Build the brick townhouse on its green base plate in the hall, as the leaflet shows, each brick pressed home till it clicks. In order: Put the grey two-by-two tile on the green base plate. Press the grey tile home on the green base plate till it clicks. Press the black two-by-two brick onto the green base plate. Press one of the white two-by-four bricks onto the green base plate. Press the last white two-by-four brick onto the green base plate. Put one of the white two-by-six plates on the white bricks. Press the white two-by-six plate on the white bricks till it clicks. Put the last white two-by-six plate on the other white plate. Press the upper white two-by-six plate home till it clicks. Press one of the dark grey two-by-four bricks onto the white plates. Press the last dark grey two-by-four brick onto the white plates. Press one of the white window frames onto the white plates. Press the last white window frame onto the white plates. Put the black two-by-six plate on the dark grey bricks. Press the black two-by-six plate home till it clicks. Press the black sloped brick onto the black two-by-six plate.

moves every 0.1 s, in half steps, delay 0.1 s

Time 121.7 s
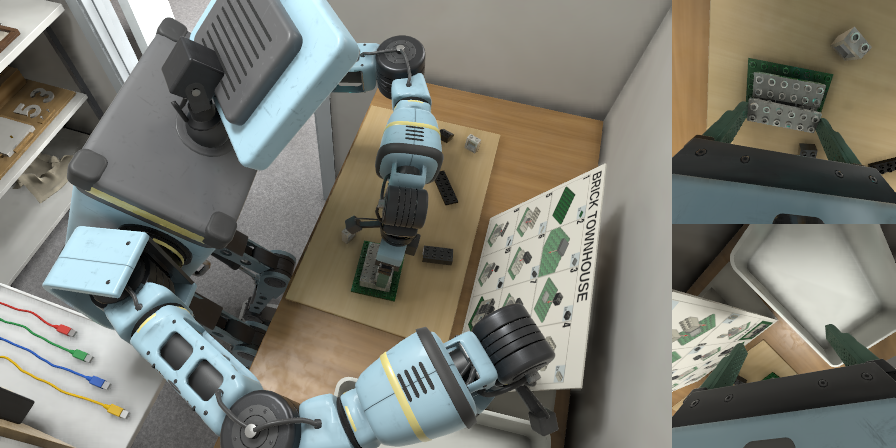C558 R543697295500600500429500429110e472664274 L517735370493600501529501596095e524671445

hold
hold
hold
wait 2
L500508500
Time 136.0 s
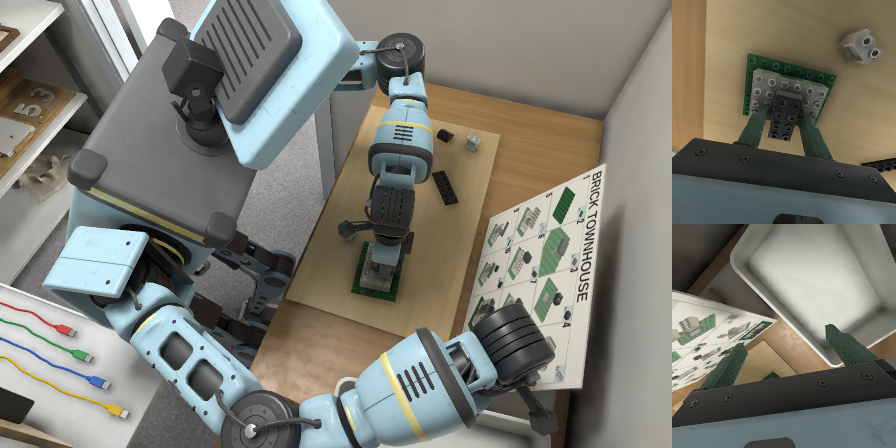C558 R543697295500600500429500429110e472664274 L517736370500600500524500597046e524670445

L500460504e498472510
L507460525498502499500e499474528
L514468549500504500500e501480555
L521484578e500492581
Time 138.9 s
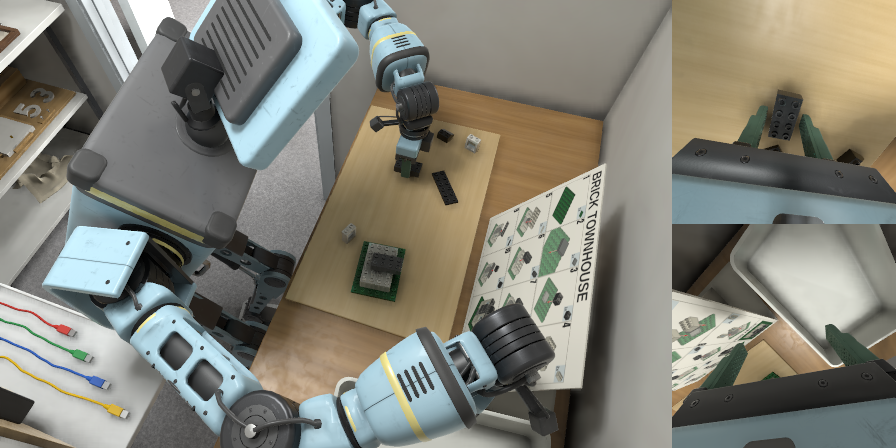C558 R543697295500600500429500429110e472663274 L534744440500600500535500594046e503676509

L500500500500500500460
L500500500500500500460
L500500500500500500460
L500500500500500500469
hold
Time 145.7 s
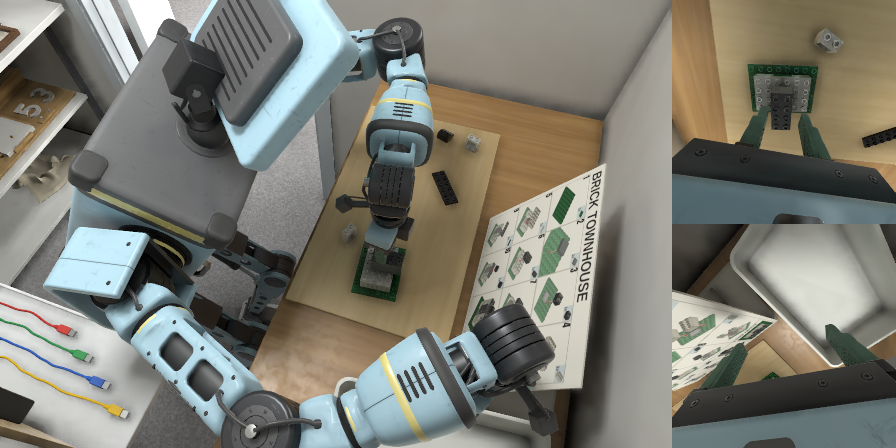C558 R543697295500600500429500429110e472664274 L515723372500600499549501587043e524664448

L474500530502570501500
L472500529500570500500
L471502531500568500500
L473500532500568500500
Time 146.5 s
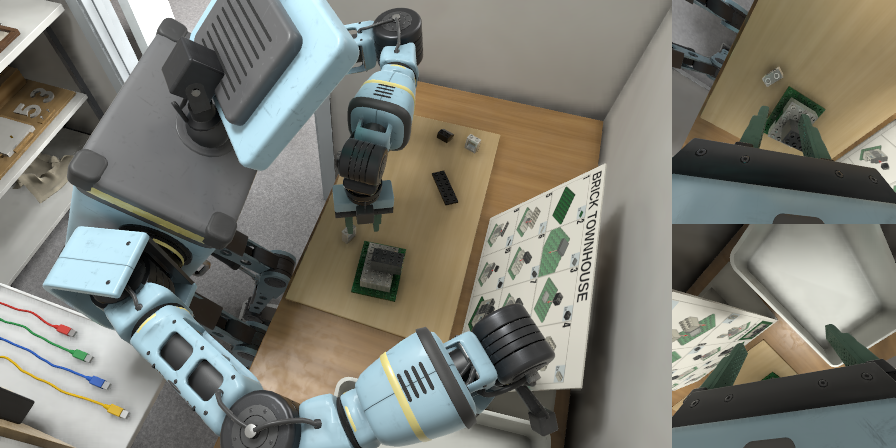C558 R543697295500600500429500429110e472664274 L504723385500600500600500502043e524666458

L474528530500568500500
L476532527500568500500
L480538522500570500500
L487532514502554501500
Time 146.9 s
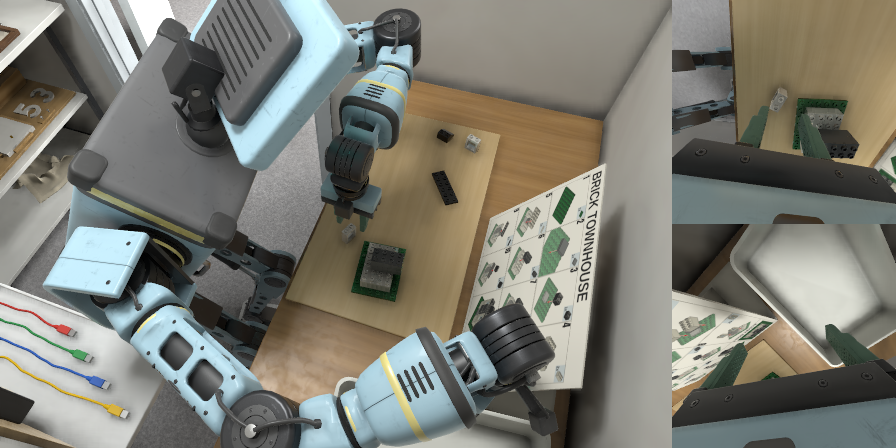C558 R543697295500600500429500429110e472664274 L498729391501600500588499452043e524670463

L495518507502526501500
hold
hold
hold
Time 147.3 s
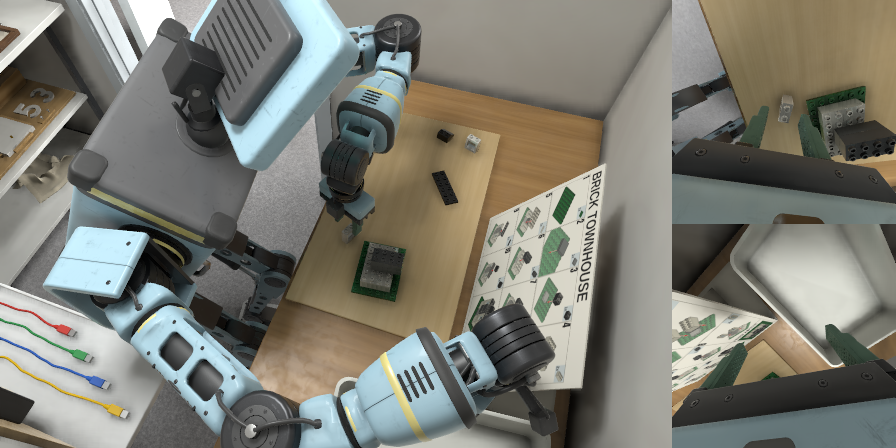C558 R543697295500600500429500429110e472664274 L497734393500600501573500432043e524673464

hold
L501526498e502510501
L501550498e502524496
L500542500500498500500e502522501
hold
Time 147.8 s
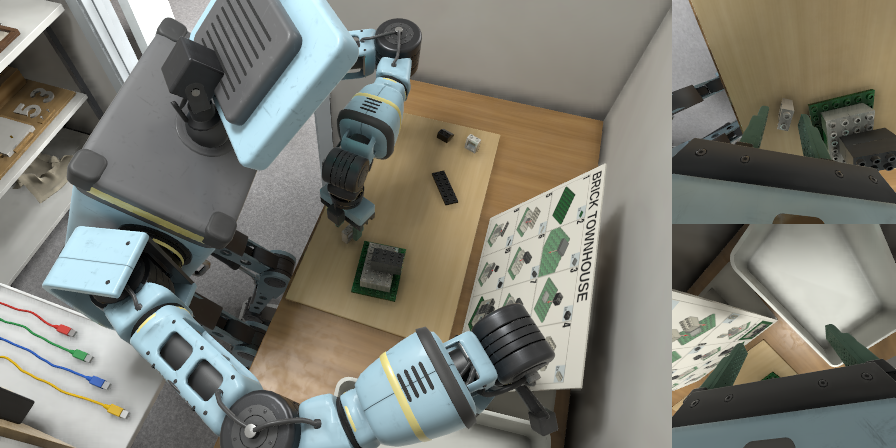C558 R543697295500600500429500429110e472664274 L497739393500600501574500432043e524675463

hold
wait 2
L500500500500500500460
L500500500500500500460
L500500500500500500460
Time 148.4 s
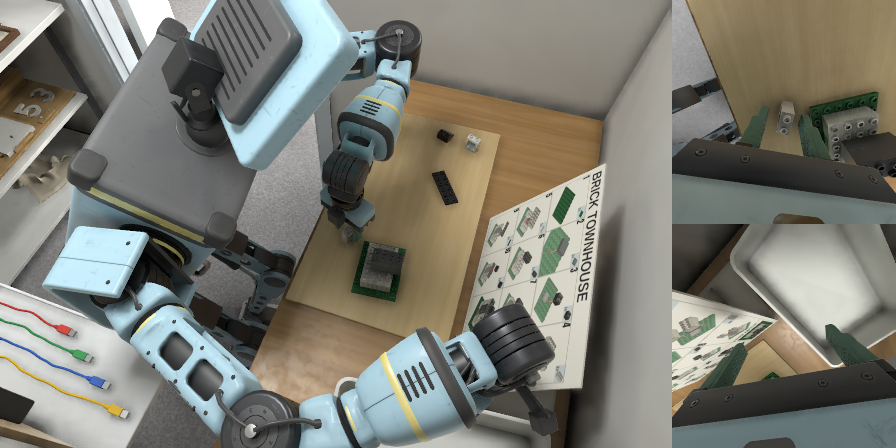C558 R543697295500600500429500429110e472664274 L497741393500600500574500433042e524676463

L500500500500500500473
hold
hold
L500494500
L500462500
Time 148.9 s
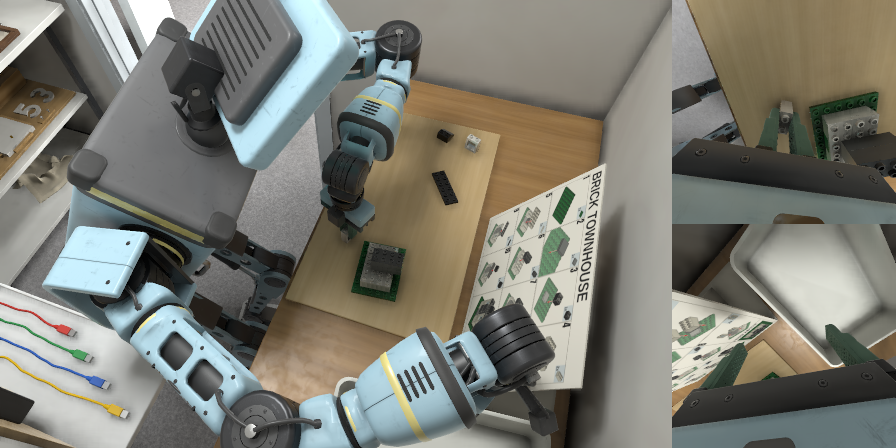C558 R543697295500600500429500429110e472664274 L497741393500600500574500433015e524676463

L500426500
L500408500
L502412496500498500500e496446500
L514436478500486500500e495454485
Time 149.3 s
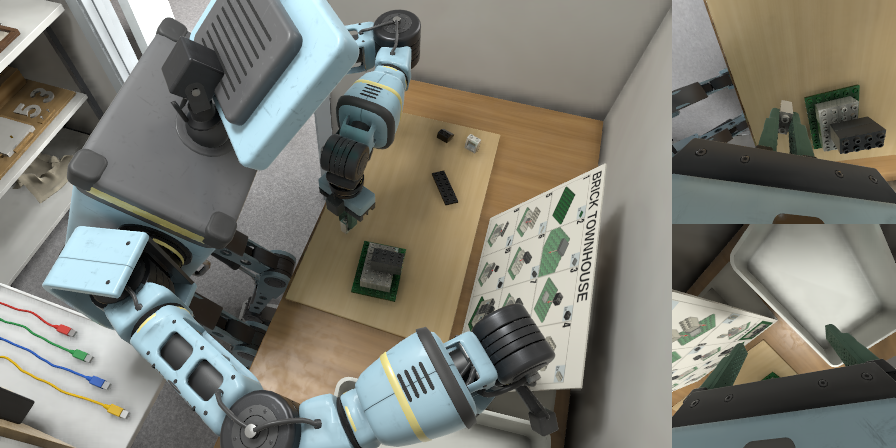C558 R543697295500600500429500429110e472664274 L497728393501600500574500433015e524669464

L528462455502474501500
L542482431502468501500
L554494414500468500500
L559500408498466499500
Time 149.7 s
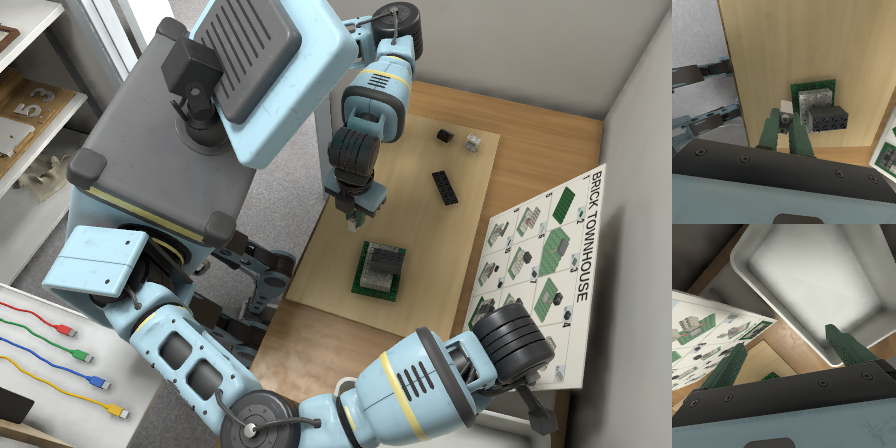C558 R543697295500600500429500429110e472663274 L502718384500600501584501446015e524662457

L558504410498466499500
L550514423499466497500
L538522442499470497500
L522518468498482499500
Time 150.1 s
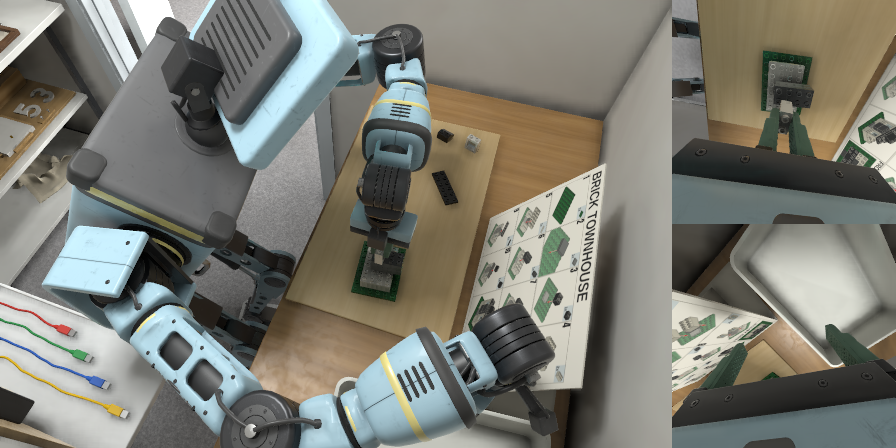C558 R543697295500600500429500429110e472663274 L514719366500600501595501468015e523664441

hold
hold
hold
hold
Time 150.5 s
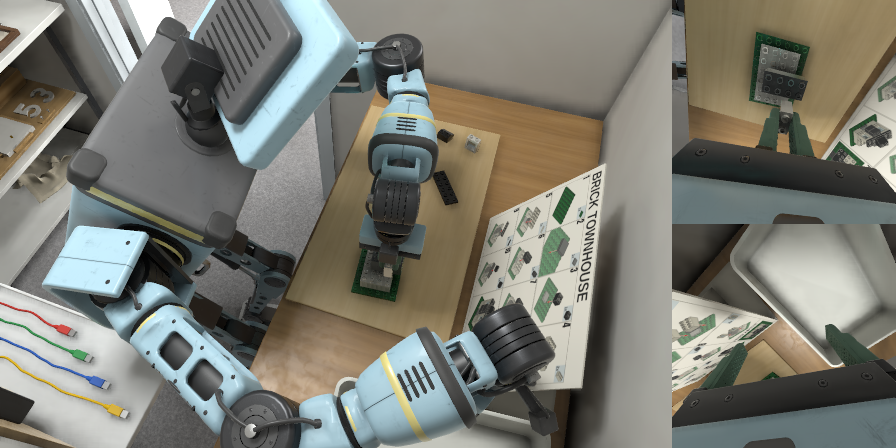C558 R543697295500600500429500429110e472663274 L517721362500600500597500476015e523665438

L500506500502500501500
L499514497503502503500
L499522497
L500530500
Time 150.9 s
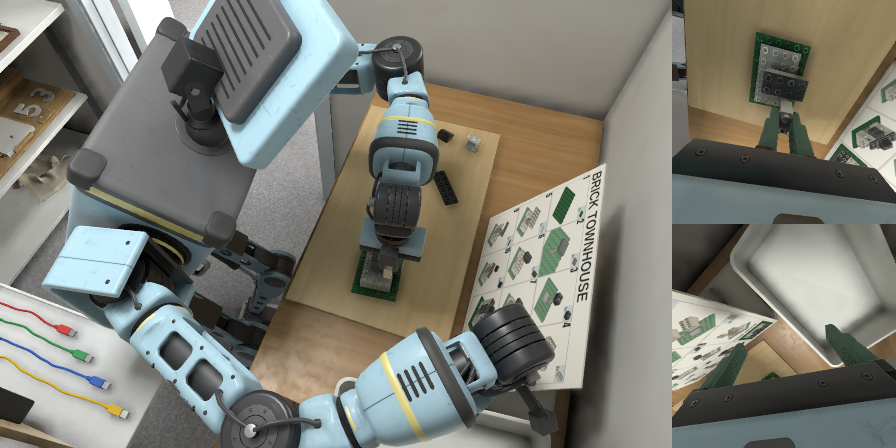C558 R543697295500600500429500429110e472663274 L517722362499600501597501475015e523666437

L499540502
L500544504
L501534503
L502516501
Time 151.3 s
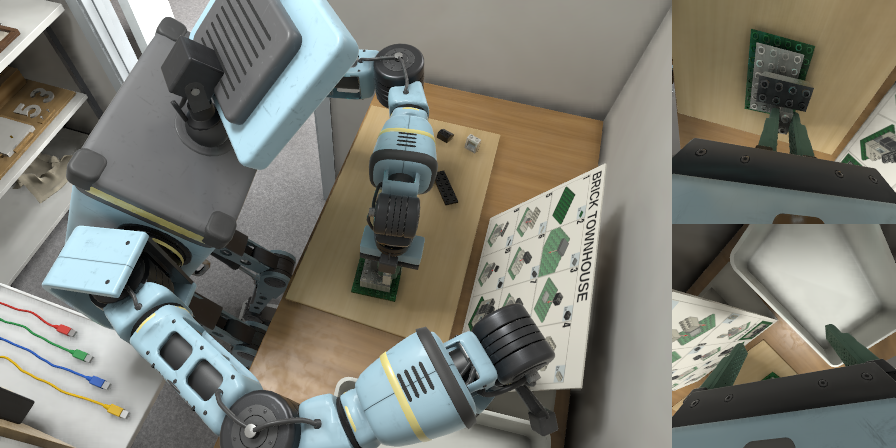C558 R543697295500600500429500429110e472663274 L517730362498600502597502475015e523670437

hold
L500502500
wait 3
L500506500
L500510500
L500512500
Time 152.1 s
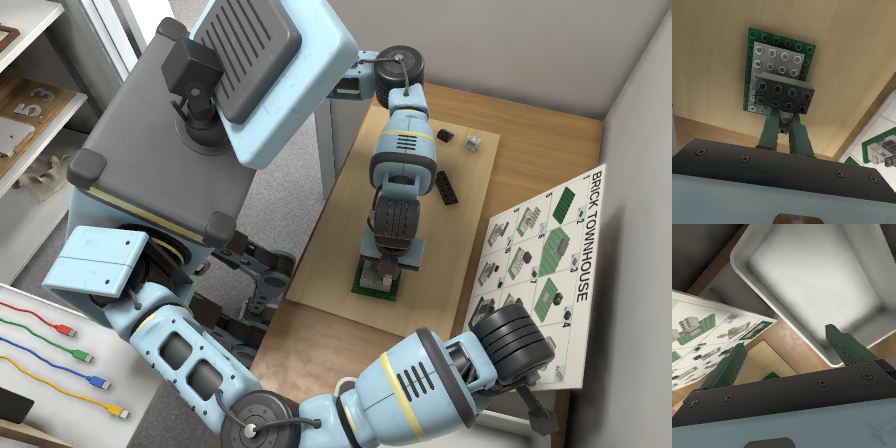C558 R543697295500600500429500429110e472663274 L517732362498600501597502475015e523671437

L500514500
L500516500
L500520500
hold
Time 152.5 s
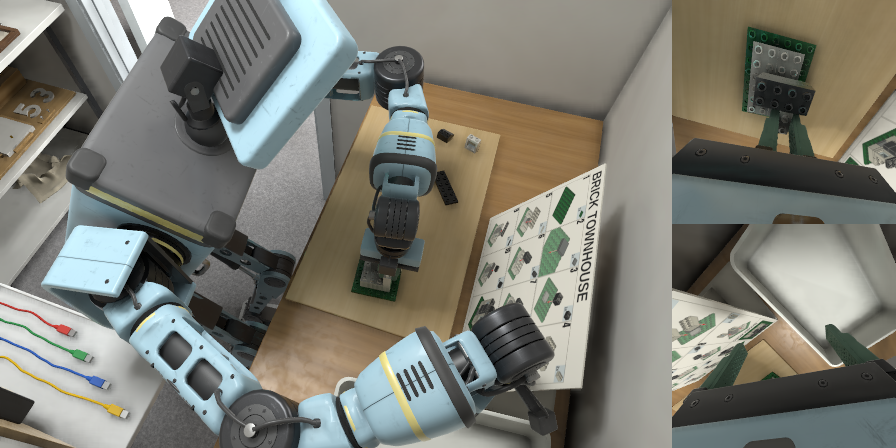C558 R543697295500600500429500429110e472663274 L517733362499600501597502475015e523672437

hold
L500512500
L498504499
Le499490497
L498502499
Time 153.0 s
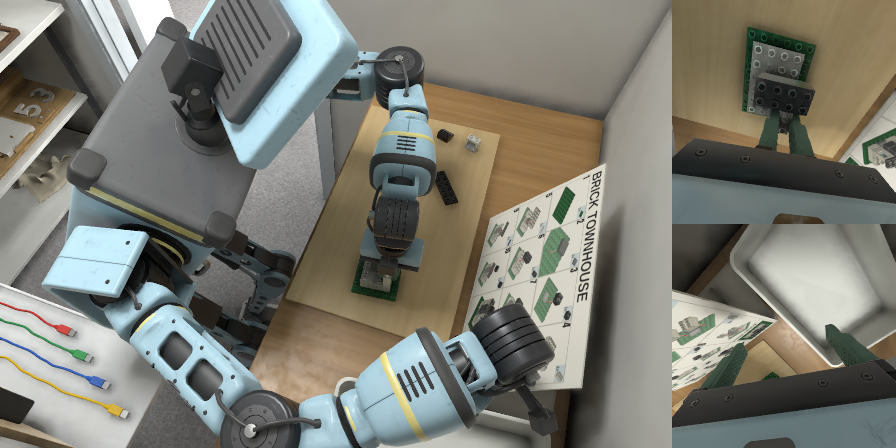C558 R543697295500600500429500429110e472663274 L517733362499600501597502475015e523672437

hold
hold
L500502500500500500515
hold
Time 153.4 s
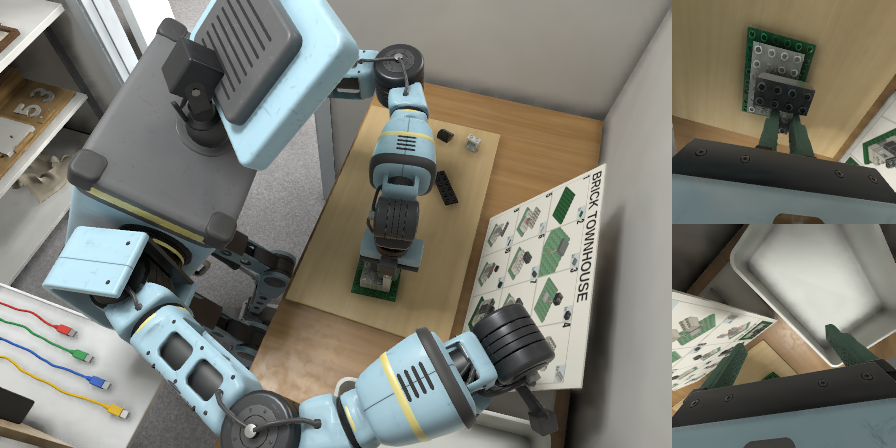C558 R543697295500600500429500429110e472664274 L517733362499600501597502475015e523670437

hold
hold
L500496500
L500472500
L503448503500498500500
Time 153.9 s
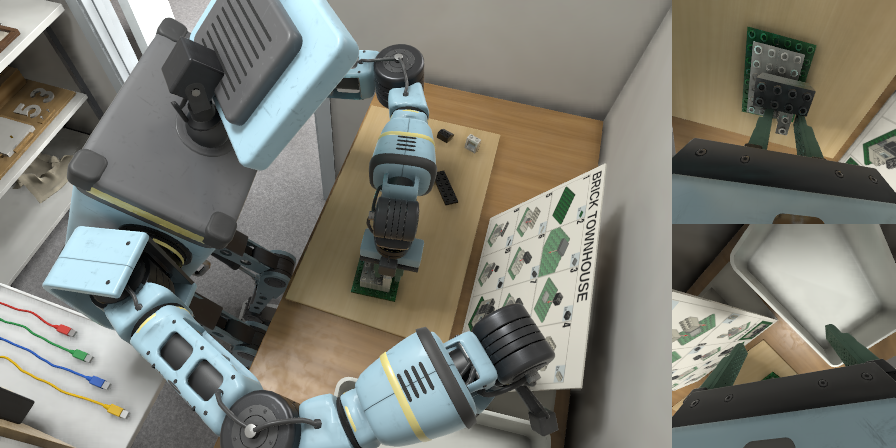C558 R543697295500600500429500429110e472664274 L517733362499600501597502475030e523671437

L515452521500488500500
L527470544500476500500
L544484571500470500500
L556492589500470500500
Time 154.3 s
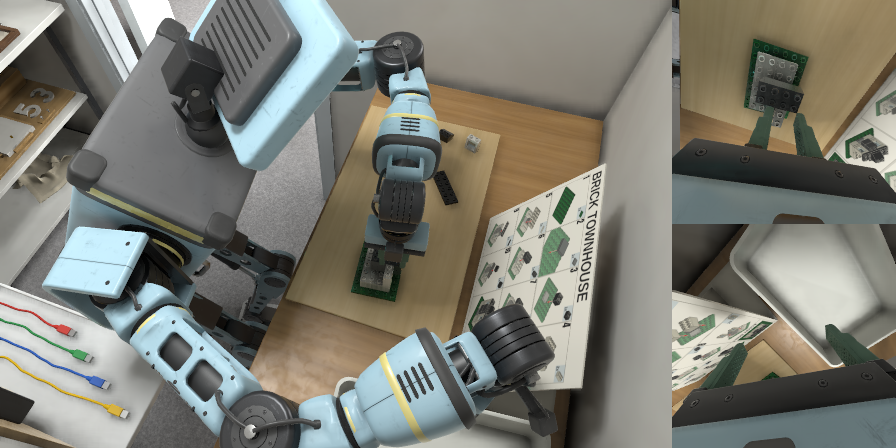C558 R543697295500600500429500429110e472664274 L520724366499600501599501484030e524666442

L560500595501470498500
L560506595503470499500
L560508595502470501500
L560508595500470500500
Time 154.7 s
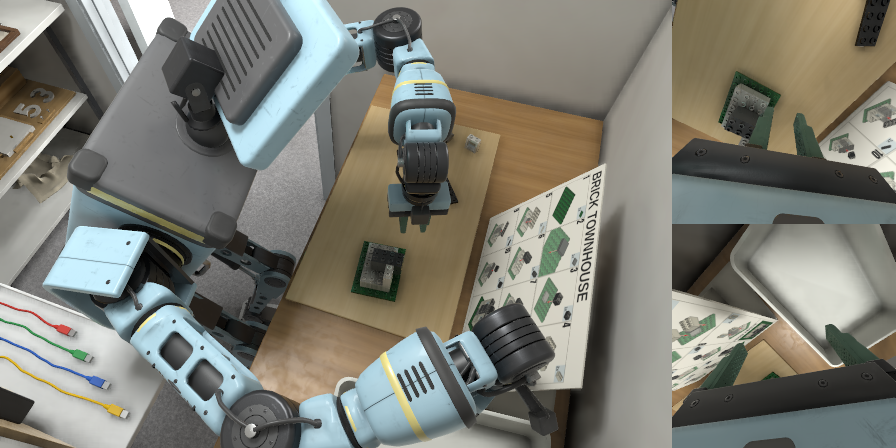C558 R543697295500600500429500429110e472664274 L532723386499600501600501506030e524666461

L560510595501470498500e483500580
L560510595501470498500
L560508595500470500500
L561508596500470500500
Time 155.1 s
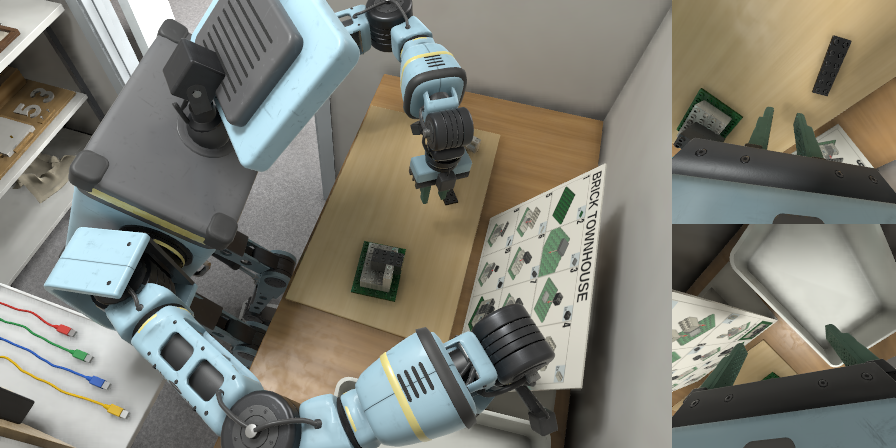C558 R543697295500600500429500429110e472664274 L543725404499600501597501526030e520668479

L561512598500470500500
L560510595501470498500
L560510595501470498500e478502543
L560510595501470498500
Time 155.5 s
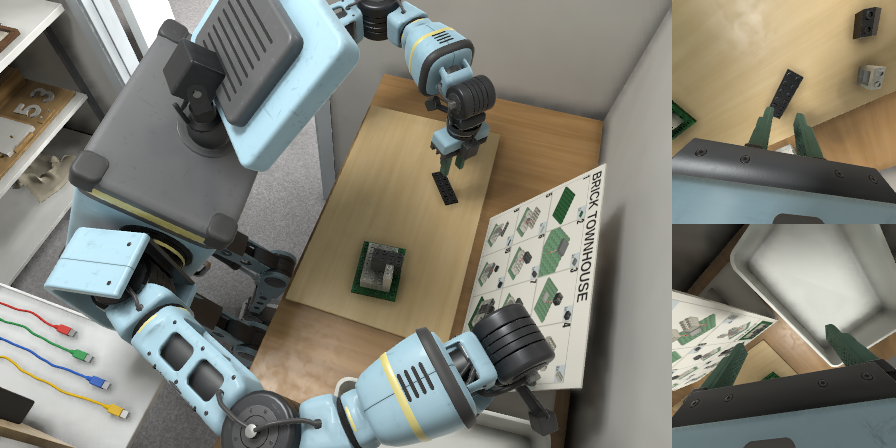C558 R543697295500600500429500429110e472664274 L557727427499600500587501549030e516670491

L560512595500470500500
L559518592500470500500
L550520576501470498500
L537522557501474498500
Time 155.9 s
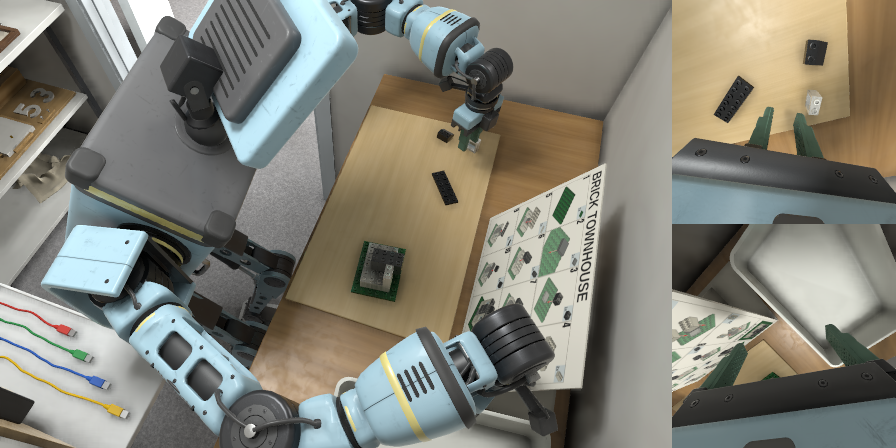C558 R543697295500600500429500429110e472663274 L570730448499600500574501567030e512672497

L520514530501484498500
hold
L500500500
hold
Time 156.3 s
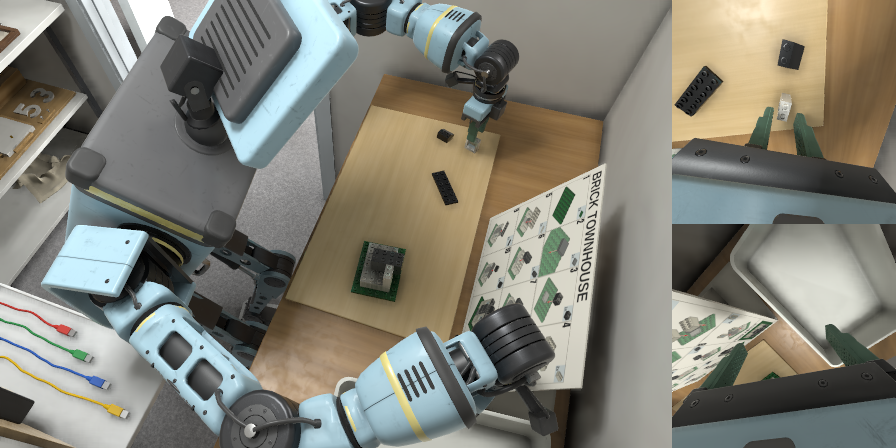C558 R543697295500600500429500429110e472663274 L575733456500600500565500576030e512673498

hold
Re502508501 L500506500e502512501
L499516502
L497534501
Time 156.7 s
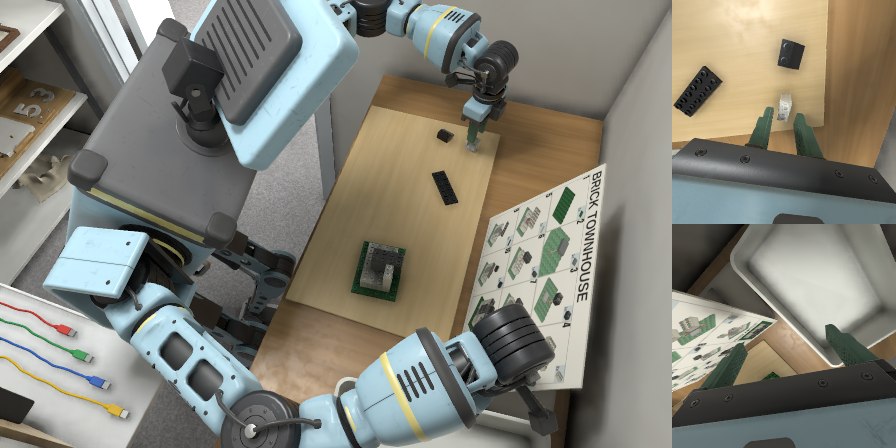C558 R543698295500600500429500429110e472664274 L575735456500600500565500576030e511674498

L500542500
L498536499
hold
hold
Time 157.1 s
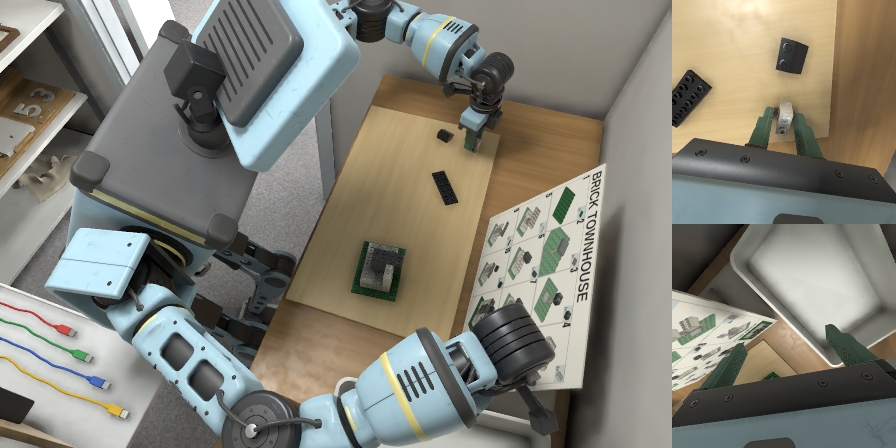C558 R543697295500600500429500429110e472664274 L574741456500600500565500576030e512678499

hold
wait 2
L502500501500500500470
hold
L500500500
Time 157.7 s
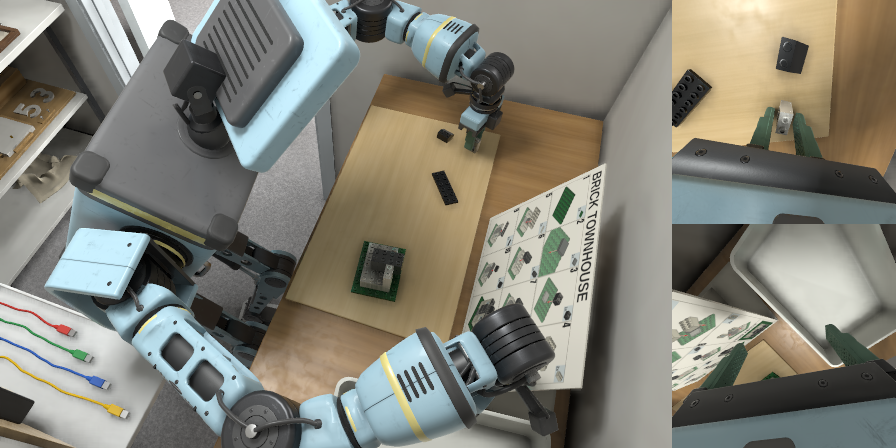C558 R543697295500600500429500429110e472664274 L575741456500600500565500576028e512678499

hold
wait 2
L500496500
L500488500
L492472488500508500500
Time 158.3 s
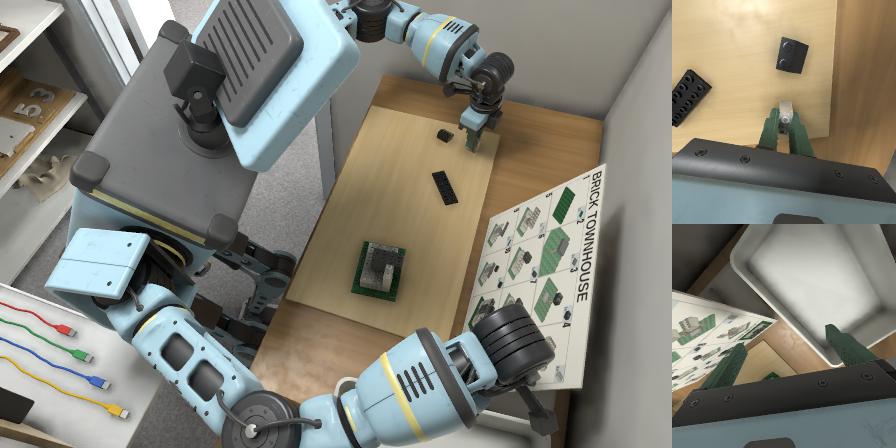C558 R543697295500600500429500429110e472664274 L575741456500600500565500576015e512678499

L478458469500520500500
L462454447500530500500
L447462425499534502500
L439472413501534503500e510484482
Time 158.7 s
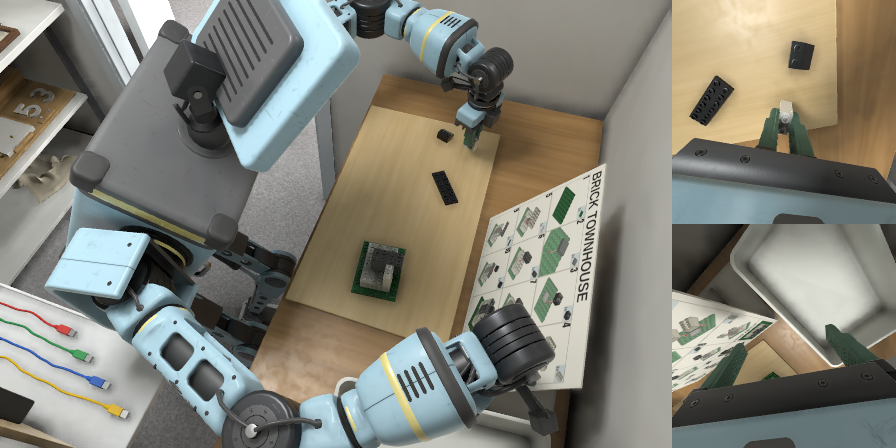C558 R543697295500600500429500429110e472664274 L570733450501600500574499567015e511675499

L437478412502532501500e512480477
L437480412500532500500
L438482411499534502500
L436486410499534502500
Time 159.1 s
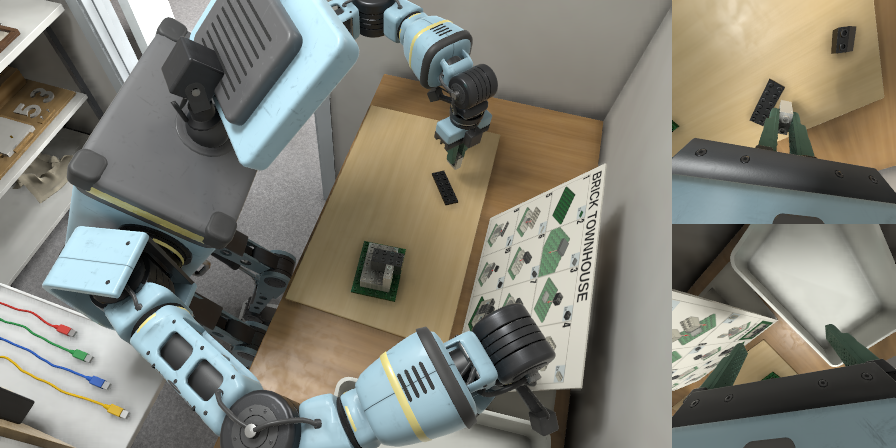C558 R543697295500600500429500429110e472663274 L557727431501600501588499547015e514671494

L436482410499532502500
L437482412500532500500e522484448
L437482412500534500500e521482440
L437482412500534500500e521484435
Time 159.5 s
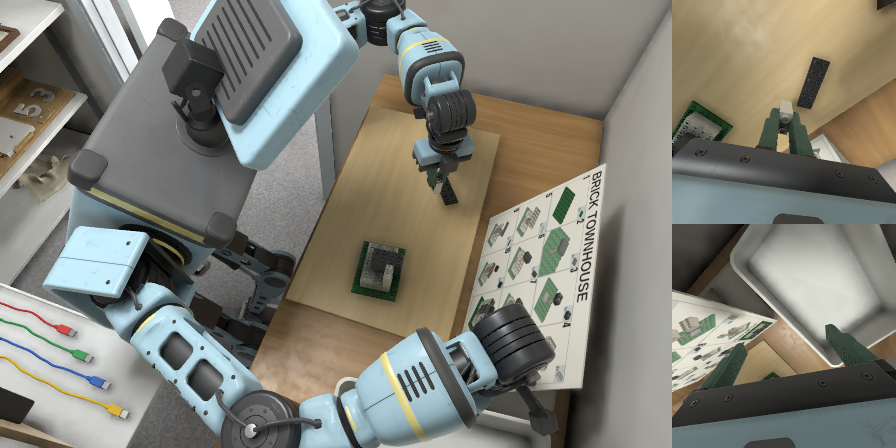C558 R543697295500600500429500429110e472664274 L544724412500600501597500524015e519669484

L438478411500532500500e519486430
L437486412499532502500e516488422
L438486411499532502500
L445494420500532500500
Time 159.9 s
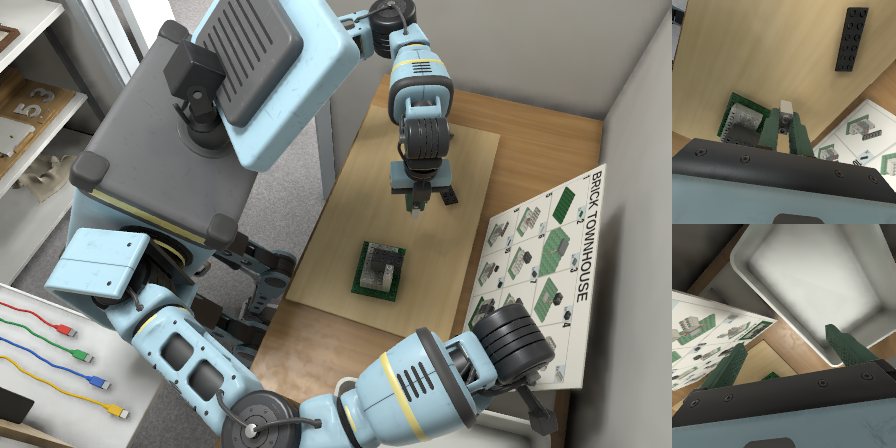C558 R543697295500600500429500429110e472664274 L532721395500600501600500502015e523666468

L455508437500534500500
L472514460497526501500
L488510482497512501500
L497502497
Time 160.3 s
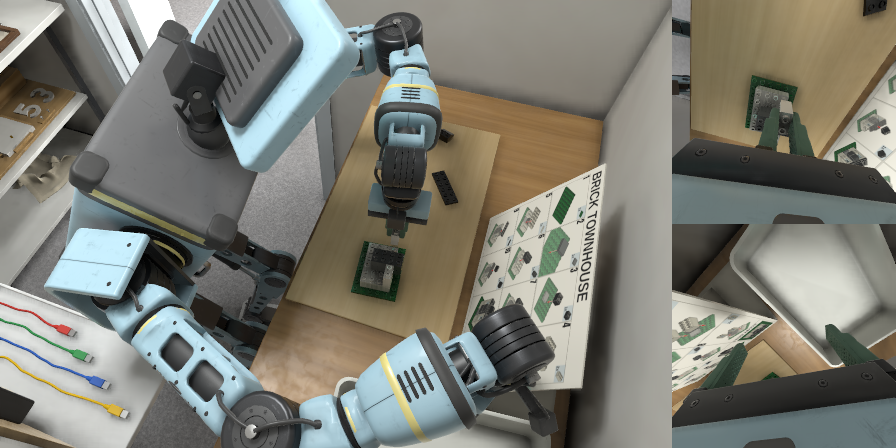C558 R543697295500600500429500429110e472664274 L521721379500600501597500477015e524666455

hold
hold
hold
L503506497
L504512495500502500500
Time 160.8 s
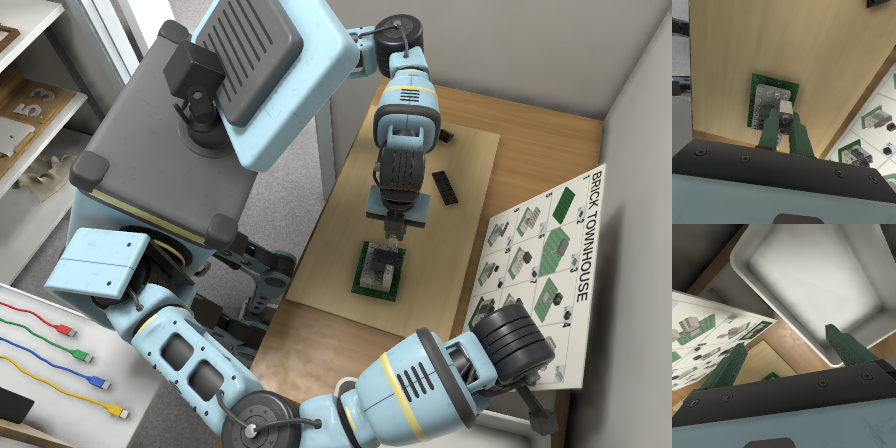C558 R543697295500600500429500429110e472664274 L520721378500600500597500476015e524667455

L502520496
L500528500
L498540499
L499546497
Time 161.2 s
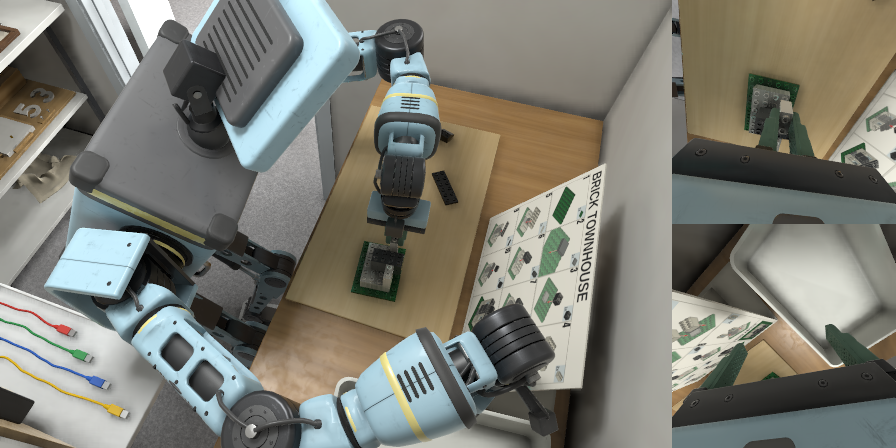C558 R543697295500600500429500429110e472664274 L521726378500600500597500475015e525669454

L499534497
L501518498
hold
hold
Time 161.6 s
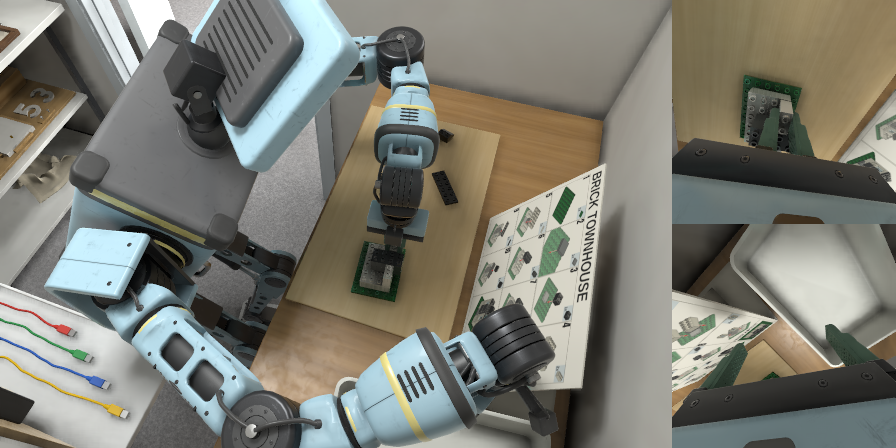C558 R543697295500600500429500429110e472664274 L521732377500600500597500475015e525673453

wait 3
L500504500
L500508500
L500514500
L500516500
L500516500
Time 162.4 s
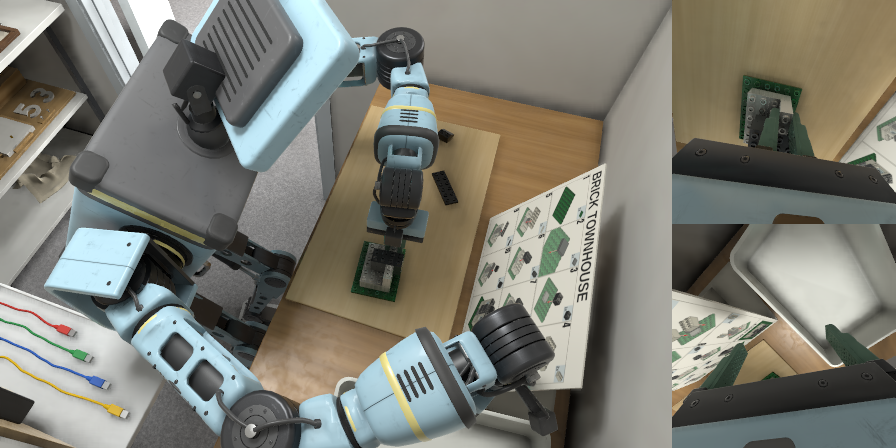C558 R543697295500600500429500429110e472664274 L521733377500600500597500475015e525673453

L500520500
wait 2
L500512500
L500504500
L500502500
hold
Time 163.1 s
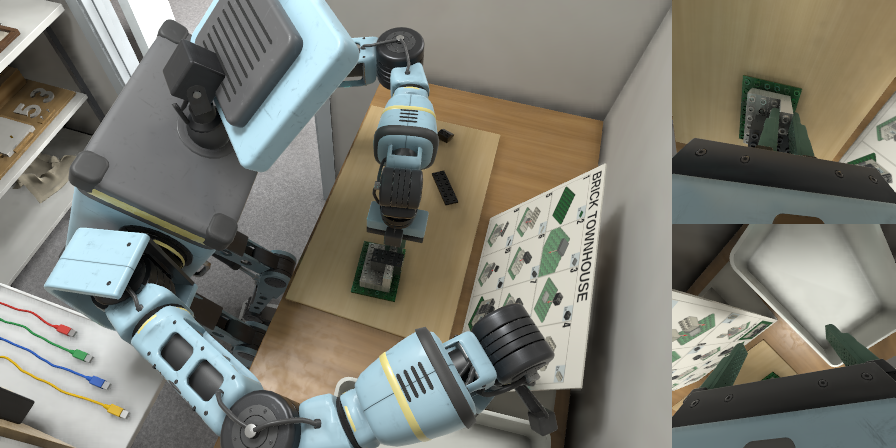C558 R543697295500600500429500429110e472664274 L521733377500600500597500475015e525673453

hold
L500502500500500500531
hold
hold
hold
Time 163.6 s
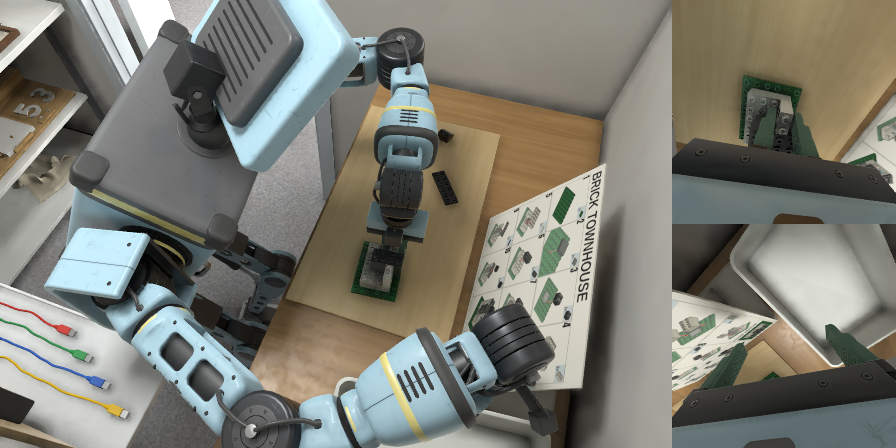C558 R543697295500600500429500429110e472664274 L521733377500600500597500475030e525674453

hold
hold
L500486500
L500458500e497468501
